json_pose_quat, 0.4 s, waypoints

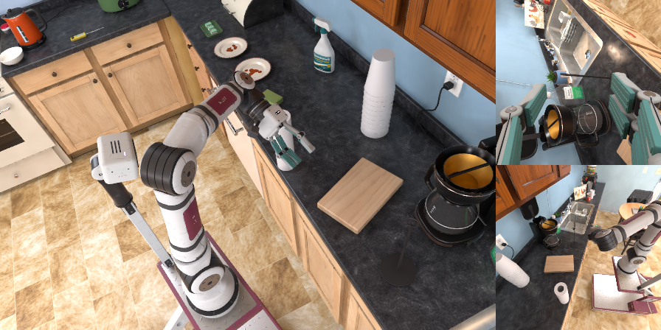R 590 -10 463, 13 -85 -52, -36 45 -82, 70. Camera 179 -567 1282, 26 58 -77, 81 -57 -16
{"arm": {"position": [0.590, -0.010, 0.463], "rotation": [0.034, 0.190, -0.850, 0.491], "gripper": 0.070}}

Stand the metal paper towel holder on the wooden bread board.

{"arm": {"position": [0.620, -0.074, 0.415], "rotation": [0.137, 0.318, -0.734, 0.585]}}
